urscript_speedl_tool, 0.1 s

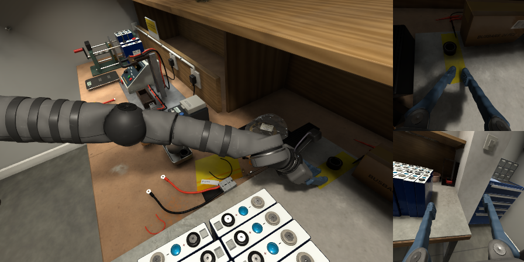R -28 350 -463, 96 14 25, 28 -39 -87, 124. L 296 539 341, 71 69 12, 16 0 -99, 14. Camera 1359, -9 67 74, 99 13 0

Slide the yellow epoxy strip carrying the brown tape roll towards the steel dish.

speedl(in_tool([0.000, 0.000, -0.001, 0.00, 0.00, 0.00]), a=5) # right
rq_move(0) # right
speedl(in_tool([-0.066, 0.029, -0.061, -0.03, -0.35, 0.05]), a=5) # left
rq_move(225) # left
